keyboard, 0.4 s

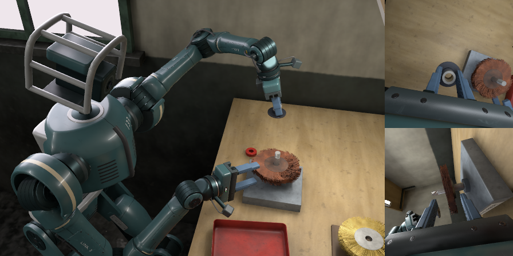R 164 850 898, 89 7 45, -6 100 -3, 51. L 259 757 1100, 30 95 -3, -12 0 -99, 30. Base. Camera 1800, -1 60 80, 100 2 0

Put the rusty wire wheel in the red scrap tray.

R> d19 w10 i2 l3 L> x30
